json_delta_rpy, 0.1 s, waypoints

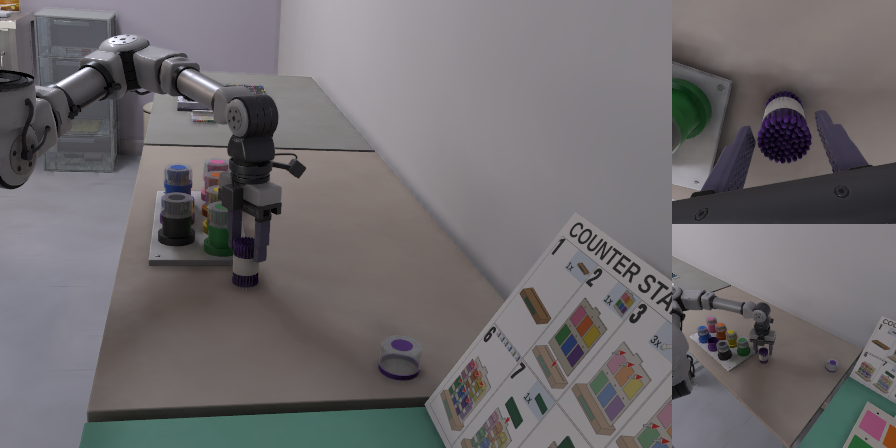R 619 -61 65, 0 0 -100, 37 -93 0, 59. Base. Camera 311 -1130 544, 37 86 -36, 93 -37 8

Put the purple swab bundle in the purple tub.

{"arm": {"position": {"x": -0.3, "y": -0.2, "z": 0.7}, "rotation": {"roll": 0.0, "pitch": -0.3, "yaw": 0.0}, "grip": 0.39}, "base": {"forward": -0.5, "left": 0.1, "turn_left": 0.0}}
